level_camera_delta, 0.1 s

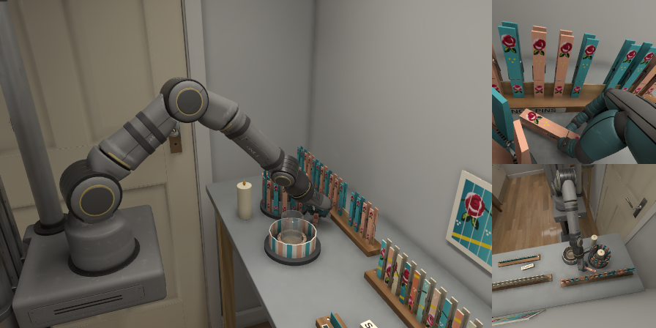R 187 608 945, -3 87 49, 95 17 -25, 1, tips 13 29 104, 13 50 105, 6 37 55. Base. Camera 634, -1 43 90, 100 2 0

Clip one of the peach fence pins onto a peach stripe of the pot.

R503484484500500500499t502513496i502488495m500501498 B500500500
